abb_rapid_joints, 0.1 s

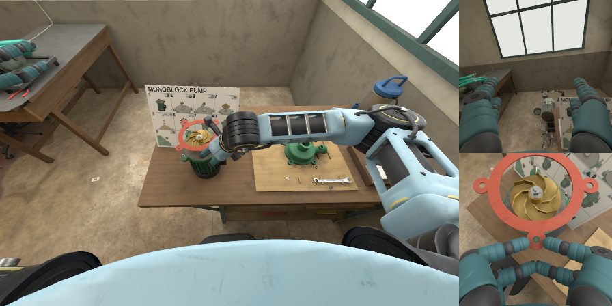R joints 76 31 -87 125 -125 76 -36, 408 18 235, 36 30 -88, 66 -75 1, 16, tips 19 -15 109, 19 17 109, -19 5 107, -19 -5 106. L joints -7 47 47 137 -128 60 -83, 477 425 528, 100 4 -7, 3 -99 -14, 112, tips 19 66 131, 19 -66 131, -19 -66 131, -19 66 131. Torso joints 769. Base. Camera 122 -4 675, 53 -4 -84, -8 -100 0
T_ROB_R: MoveAbsJ [76.4,31.3,-87.3,124.5,-125.0,76.1,-36.4], vmax, fine, tool0;
T_ROB_R: g_MoveTo 15.6;
T_ROB_R: Set_thumb [18.6,-14.9,108.6];
T_ROB_R: Set_index [18.6,16.8,108.6];
T_ROB_R: Set_middle [-18.6,5.1,106.5];
T_ROB_R: Set_ring [-18.6,-5.3,106.4];
T_ROB_L: MoveAbsJ [-7.5,47.4,47.2,137.0,-127.7,59.6,-83.1], vmax, fine, tool0;
T_ROB_L: g_MoveTo 111.7;
T_ROB_L: Set_thumb [18.6,66.1,131.0];
T_ROB_L: Set_index [18.6,-66.1,131.0];
T_ROB_L: Set_middle [-18.6,-66.1,131.0];
T_ROB_L: Set_ring [-18.6,66.1,131.0];
Set_torso [769.1];
Set_base [0.0,0.0,0.0];

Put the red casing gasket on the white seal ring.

T_ROB_R: MoveAbsJ [74.7,32.0,-90.2,124.5,-129.4,72.9,-35.4], vmax, fine, tool0;
T_ROB_R: g_MoveTo 0.7;
T_ROB_R: Set_thumb [18.6,-6.1,102.6];
T_ROB_R: Set_index [18.6,3.0,98.0];
T_ROB_R: Set_middle [-18.6,-3.8,99.5];
T_ROB_R: Set_ring [-18.6,3.6,99.4];
T_ROB_L: MoveAbsJ [-7.4,47.5,47.2,137.0,-127.7,59.6,-83.0], vmax, fine, tool0;
T_ROB_L: Set_index [18.6,-66.2,131.0];
T_ROB_L: Set_middle [-18.6,-66.2,131.0];
